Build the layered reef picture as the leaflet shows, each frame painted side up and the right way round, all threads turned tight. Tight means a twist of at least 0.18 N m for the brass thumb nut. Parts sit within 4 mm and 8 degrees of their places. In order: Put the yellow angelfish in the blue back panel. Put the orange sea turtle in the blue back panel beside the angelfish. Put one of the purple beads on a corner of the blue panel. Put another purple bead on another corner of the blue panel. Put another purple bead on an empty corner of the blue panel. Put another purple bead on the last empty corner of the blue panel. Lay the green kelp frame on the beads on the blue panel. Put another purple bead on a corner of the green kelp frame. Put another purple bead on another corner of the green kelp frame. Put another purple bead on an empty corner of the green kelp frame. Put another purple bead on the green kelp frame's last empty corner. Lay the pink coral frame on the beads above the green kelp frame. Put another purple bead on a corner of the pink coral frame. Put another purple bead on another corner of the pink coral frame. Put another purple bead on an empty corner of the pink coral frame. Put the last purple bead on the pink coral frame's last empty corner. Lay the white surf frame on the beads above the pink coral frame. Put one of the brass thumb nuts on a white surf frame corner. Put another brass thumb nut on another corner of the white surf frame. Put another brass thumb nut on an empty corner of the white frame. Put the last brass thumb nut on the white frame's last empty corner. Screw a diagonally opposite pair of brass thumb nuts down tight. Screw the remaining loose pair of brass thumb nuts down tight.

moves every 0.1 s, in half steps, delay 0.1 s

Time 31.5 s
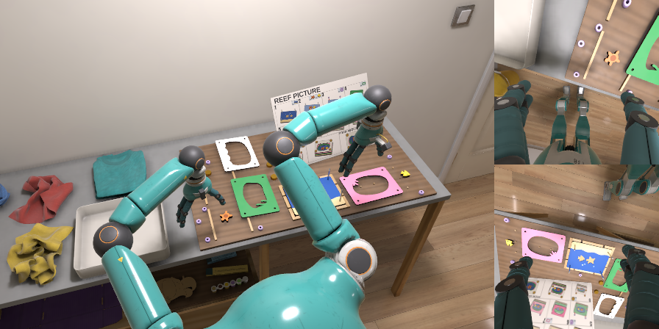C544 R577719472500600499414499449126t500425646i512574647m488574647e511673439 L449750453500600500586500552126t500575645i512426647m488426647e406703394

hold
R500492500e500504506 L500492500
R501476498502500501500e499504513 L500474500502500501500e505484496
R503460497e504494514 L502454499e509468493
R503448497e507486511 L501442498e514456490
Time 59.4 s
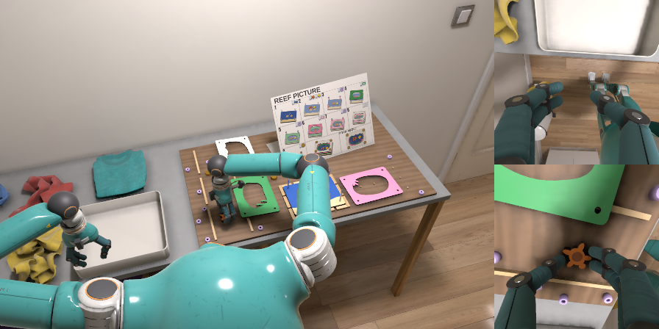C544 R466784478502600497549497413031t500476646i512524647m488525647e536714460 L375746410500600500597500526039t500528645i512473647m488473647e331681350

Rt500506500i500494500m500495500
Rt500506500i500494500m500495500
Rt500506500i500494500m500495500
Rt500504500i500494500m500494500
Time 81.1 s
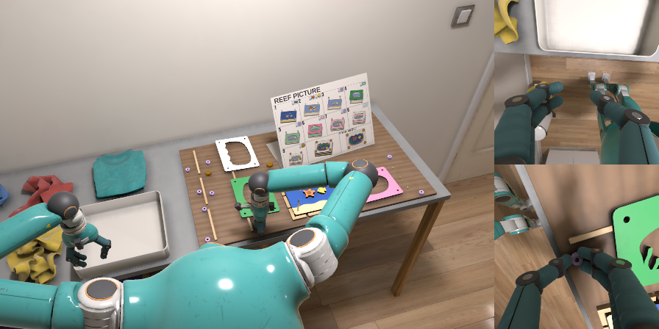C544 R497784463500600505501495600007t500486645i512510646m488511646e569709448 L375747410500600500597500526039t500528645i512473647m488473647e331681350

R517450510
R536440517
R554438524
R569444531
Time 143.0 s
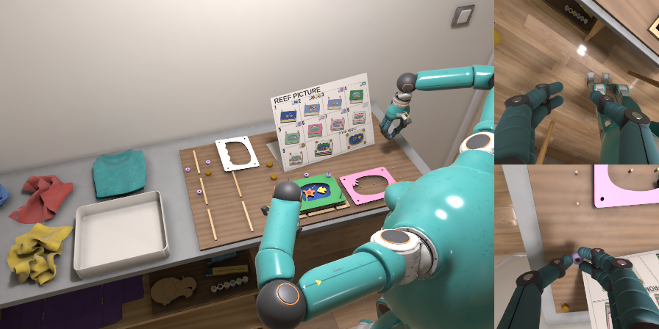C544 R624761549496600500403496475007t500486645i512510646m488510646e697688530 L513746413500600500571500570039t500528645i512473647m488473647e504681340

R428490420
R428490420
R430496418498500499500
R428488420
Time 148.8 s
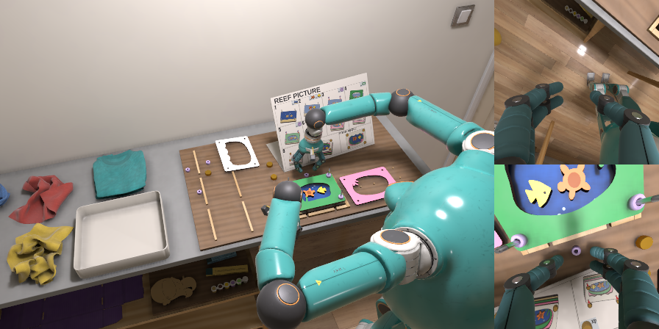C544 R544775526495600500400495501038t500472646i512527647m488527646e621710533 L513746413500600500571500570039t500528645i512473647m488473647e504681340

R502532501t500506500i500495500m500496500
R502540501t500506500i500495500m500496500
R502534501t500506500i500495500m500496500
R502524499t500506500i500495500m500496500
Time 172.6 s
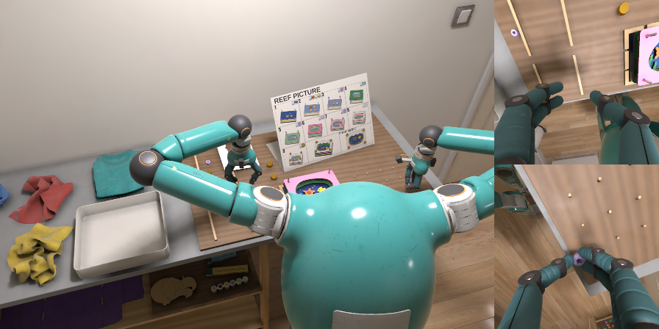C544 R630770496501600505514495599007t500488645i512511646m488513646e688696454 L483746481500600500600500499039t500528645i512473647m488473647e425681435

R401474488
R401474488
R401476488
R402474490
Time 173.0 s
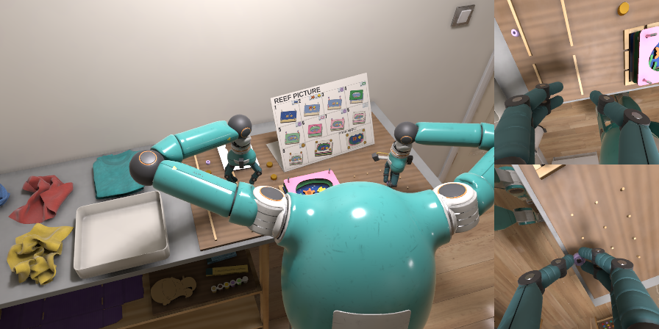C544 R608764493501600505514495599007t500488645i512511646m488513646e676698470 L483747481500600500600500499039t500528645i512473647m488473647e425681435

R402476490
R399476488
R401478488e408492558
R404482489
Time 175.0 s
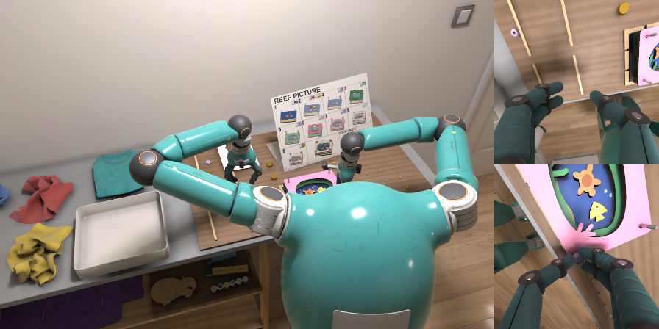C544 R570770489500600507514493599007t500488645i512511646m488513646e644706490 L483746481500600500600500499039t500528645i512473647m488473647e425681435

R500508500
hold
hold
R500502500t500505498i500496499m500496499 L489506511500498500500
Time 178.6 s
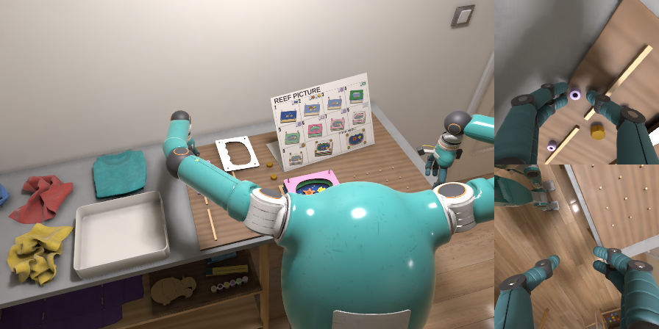C544 R640745476500600500515500599049t500466645i512532646m488532646e695680427 L424785536496600496571505570023t500521645i512481647m488481647e439710467

L500502500t500496501i500506500m500506500
Lt500495500i500506500m500506500
Lt500494500i500506500m500506500
Lt500493500i500506500m500506500
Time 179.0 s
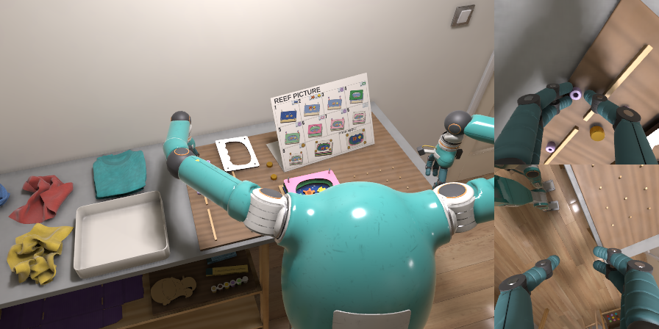C544 R641745476500600500515500599049t500466645i512532646m488532646e695680427 L425785537497600497572505570014t500519646i512488647m488488647e439710467

Lt500493499i500506499m500506499
Lt500497498i500502499m500502499
Lt500493497i500504498m500503498
L497502497t500488495i500507497m500506497
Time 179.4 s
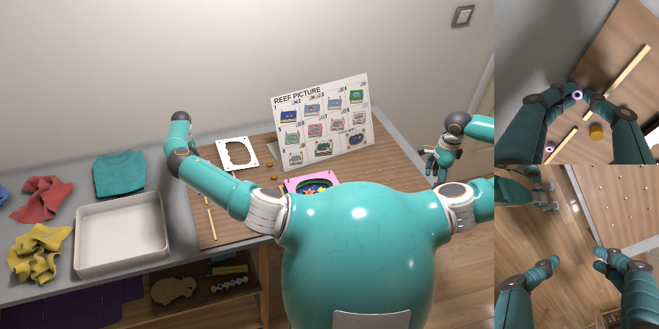C544 R641745476500600500515500599049t500466645i512532646m488532646e695680427 L425785537497600497572504570009t500517646i512491647m488491647e439710467

L497486497t500485495i500508497m500508497
L503468497t500487495i500509496
L529450494m500508497
L556446485
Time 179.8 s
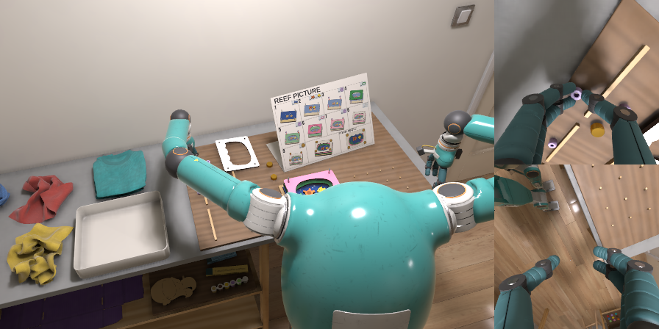C544 R640745476500600500515500599049t500466645i512532646m488532646e695680427 L425781536496600497571505570006t500515646i512491647m488491647e437707465

L579454478
L592468473e486468481
L596476474
L598478473
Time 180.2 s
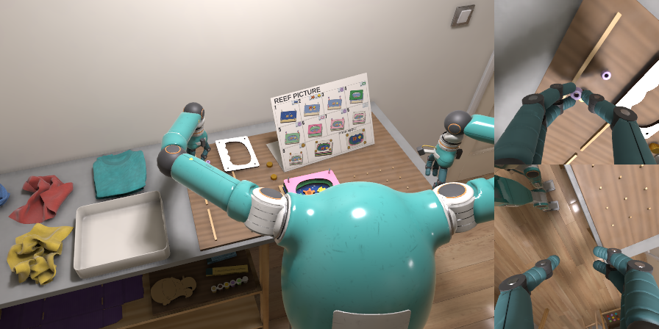C544 R640745476500600500515500599049t500466645i512532646m488532646e695680427 L443772531496600497571505570006t500515646i512491647m488491647e434700461

L598480471
L598478471
L596480474
L598480473
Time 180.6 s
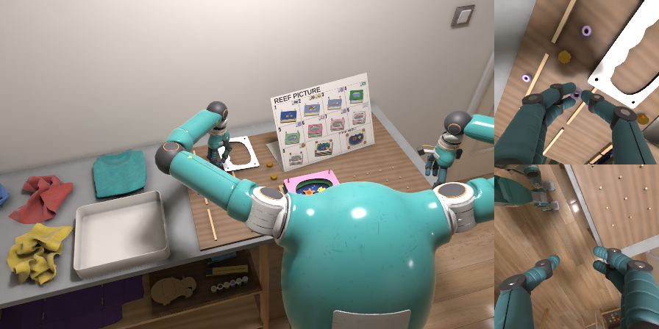C544 R640745476500600500515500599049t500466645i512532646m488532646e695680427 L464767525496600497571505570006t500515646i512491647m488491647e434698462

L598480473
L596480474
L598478473e527492532
L598480473
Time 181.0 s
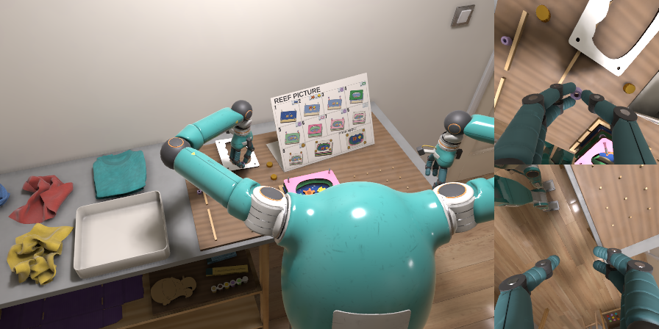C544 R640745476500600500515500599049t500466645i512532646m488532646e695680427 L486763520496600497571505570006t500515646i512491647m488491647e439697467

L598480473
L596480472
L598480471
L594488472
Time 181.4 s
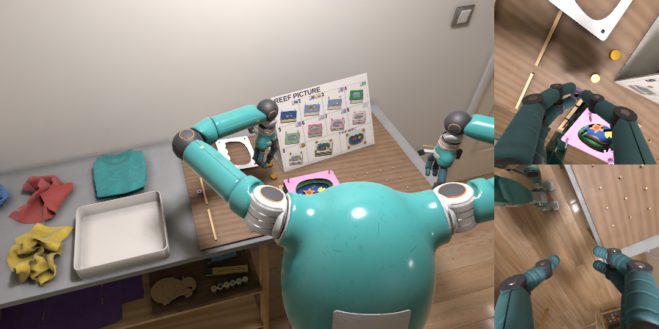C544 R640745476500600500515500599049t500466645i512532646m488532646e695680427 L507758514496600497571505570006t500515646i512491647m488491647e448697476

L581504478
L558518484
L529516492
hold
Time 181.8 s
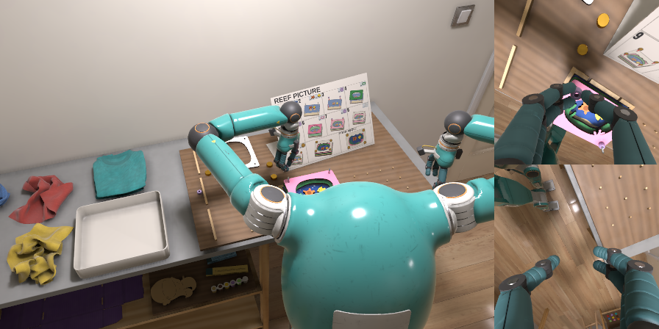C544 R641745476500600500515500599049t500466645i512532646m488532646e695680427 L523760509496600497571505570006t500515646i512491647m488491647e457699483

L500500500
L500500500
L500502500
L500510492
L500520484
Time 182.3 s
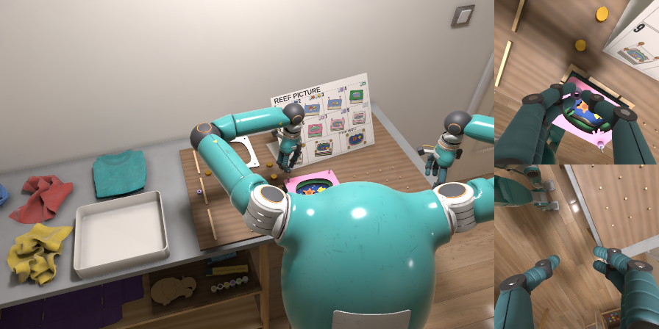C544 R640745476500600500515500599049t500466645i512532646m488532646e695680427 L523760509497600497571505570006t500515646i512491647m488491647e456700482

L500524484498500501500
L499524490
L499522496
L500520500
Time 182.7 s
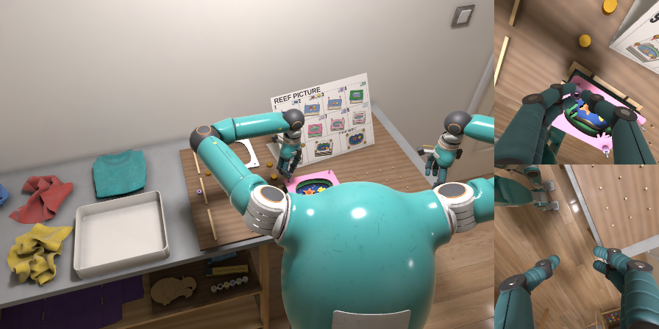C544 R640745476500600500515500599049t500466645i512532646m488532646e695680427 L523765506496600496571506570006t500515646i512491647m488491647e456703482

L500526500e503506503
L500532500
L500526500
L500516500
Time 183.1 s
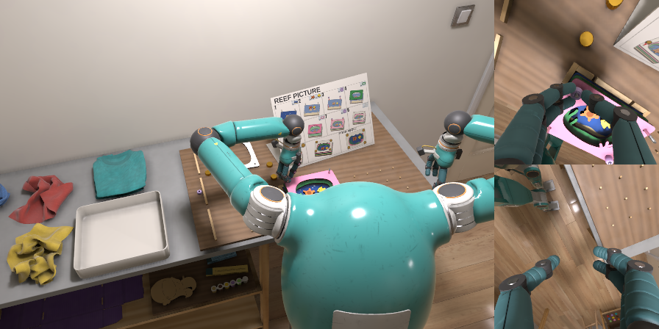C544 R640745476500600500515500599049t500466645i512532646m488532646e695680427 L523771506496600496571506570006t500515646i512491647m488491647e456705483

hold
hold
L500500500t500489496i500510495m500509496
hold
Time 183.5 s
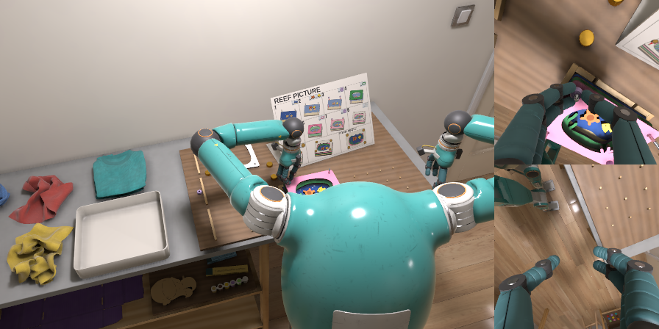C544 R640745476500600500515500599049t500466645i512532646m488532646e695680427 L523773506496600496571505570006t500515646i512491647m488491647e456705483

Lt500492497i500508497m500507497
L500502500t500497499i500502499m500502499
Lt500500499i500499500m500499500
Lt500502500i500498500m500497500
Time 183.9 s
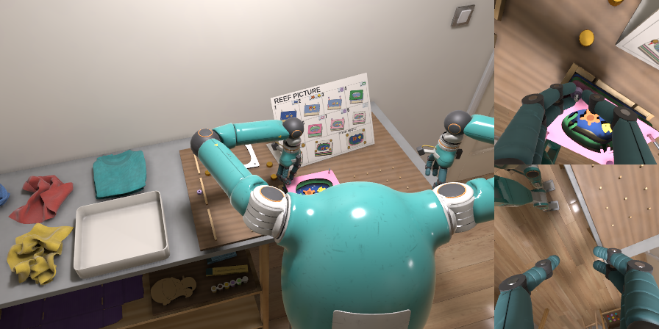C544 R640745476500600500515500599049t500466645i512532646m488532646e695680427 L523773506496600496571505570008t500515646i512490647m488491647e456705482

Lt500503500i500497500m500497500
Lt500505500i500496500m500496500
L500498500t500513500i500485500m500485500
L500484500t500518500i500485500m500484500
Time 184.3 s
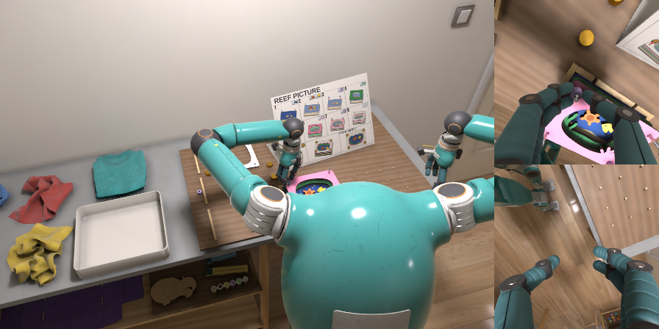C544 R640745476500600500515500599049t500466645i512532646m488532646e695680427 L523773506496600496571505570015t500519645i512486647m488487647e456705482

L497464503t500514500m500488500
L482450511t500502500
L462446521t500496500
L437466534
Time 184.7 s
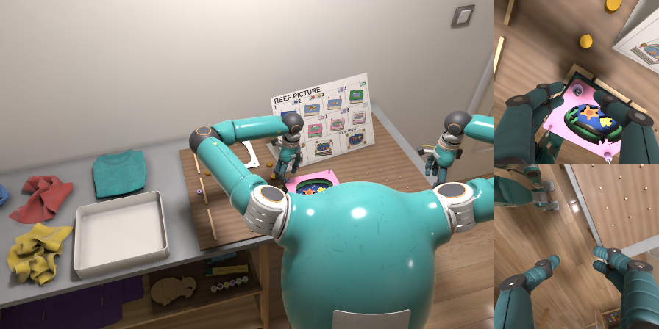C544 R641745476500600500515500599049t500466645i512532646m488532646e695680427 L520764508496600496571505570042t500532646i512473647m488473647e453700481

L419492545
L412508549
L412512549
L410514550
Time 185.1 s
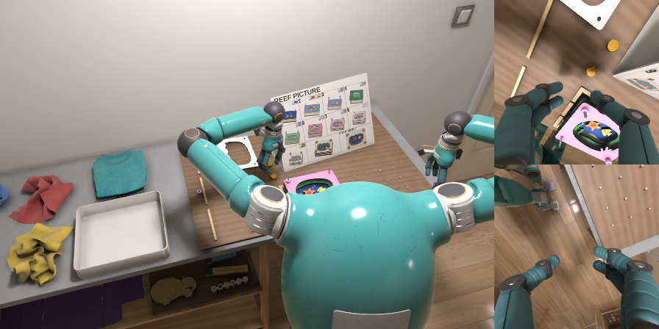C544 R640745476500600500515500599049t500466645i512532646m488532646e695680427 L503763517497600496571506570039t500529646i512472647m488473647e445699474

L412514549
L412516549
L410514550502502501500
L410514550
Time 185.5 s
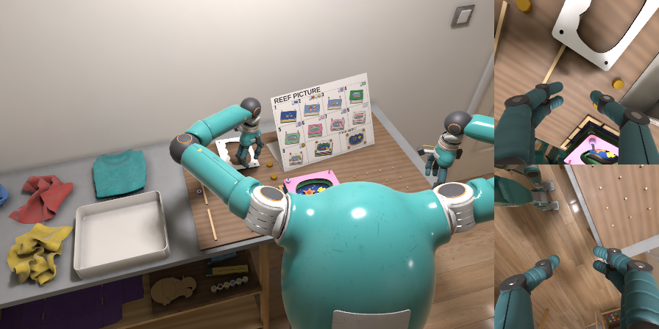C544 R640745476500600500515500599049t500466645i512532646m488532646e695680427 L483766528496600496572506570039t500529646i512472647m488473647e441700470

L412514549
L412514549e505502505
L412516549
L412518549
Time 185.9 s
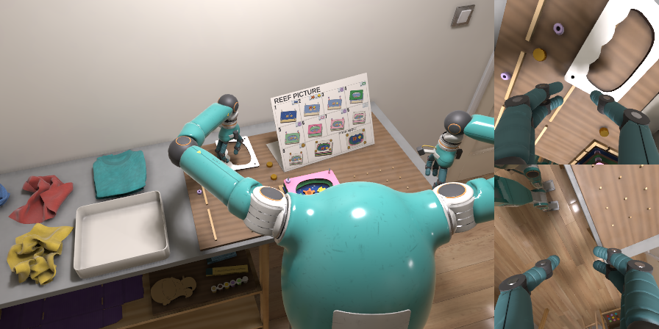C544 R640745476500600500515500599049t500466645i512532646m488532646e695680427 L464769538496600496572505569039t500529646i512472647m488473647e442702471

L415524546
L434532539502500499500
L455538527
L477526513
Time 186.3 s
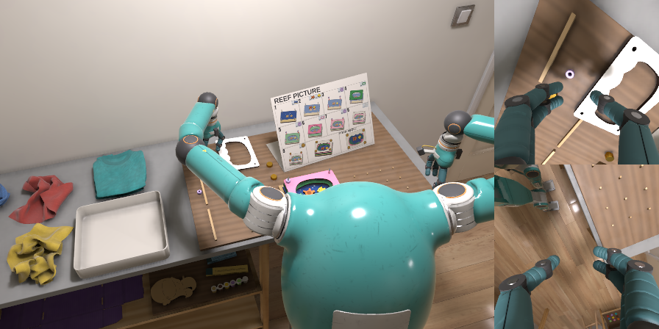C544 R640745476500600500515500599049t500466645i512532646m488532646e695680427 L447775547497600496572505569039t500529646i512472647m488473647e448707476

hold
hold
hold
L499516496t500495500i500505500m500504500
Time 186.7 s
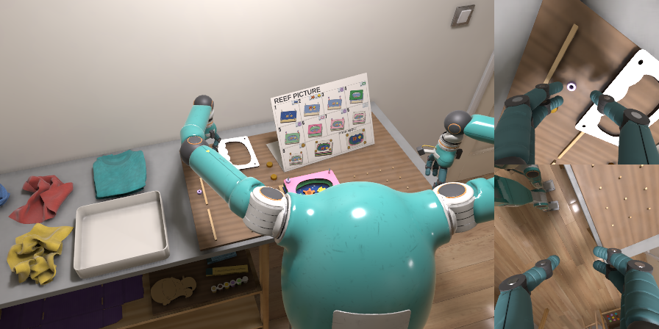C544 R640745476500600500515500599049t500466645i512532646m488532646e695680427 L445777548497600497572505569039t500529646i512472647m488473647e448707476

L496532493i500506500m500505500
L496540493t500495500m500505500
L496534495t500494500i500506500m500505500
L497522497t500495500i500506500m500505500
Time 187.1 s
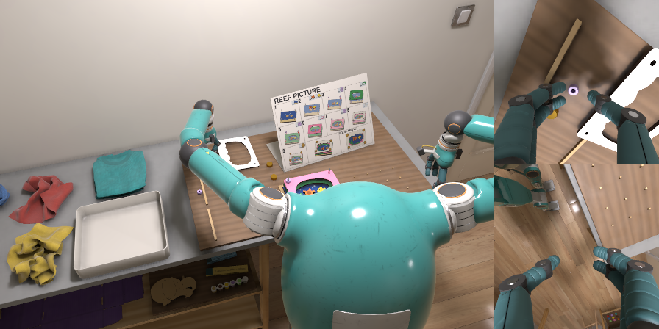C544 R640745476500600500515500599049t500466645i512532646m488532646e695680427 L445783547497600497572505569029t500523646i512478647m488477647e448711476

L498514499t500495500i500506500m500505500
L500506500t500495500i500506500m500505500
Lt500495500i500506500m500505500
Lt500494500i500506500m500505500
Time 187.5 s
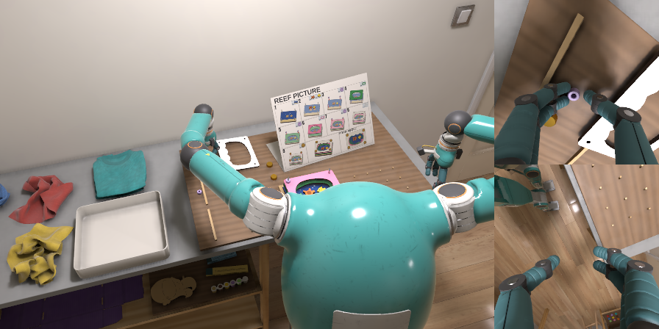C544 R641745476500600500515500599049t500466645i512532646m488532646e695680427 L445785547497600497572504569017t500518646i512485647m488483647e448712476

Lt500494500i500506500m500505500
Lt500493500i500506500m500505500
Lt500498499i500506500m500506500
Lt500495498i500503499m500502499
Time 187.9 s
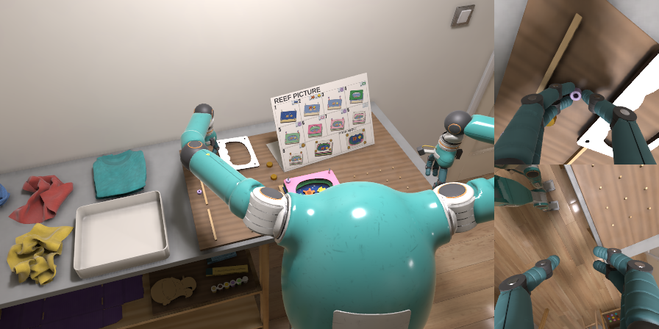C544 R641745476500600500515500599049t500466645i512532646m488532646e695680427 L445785547497600497572504569009t500515647i512490648m488488647e448711476

Lt500490496i500505497m500505498
L498502499t500486494i500507496m500507496
L499486496t500486494
L504464493
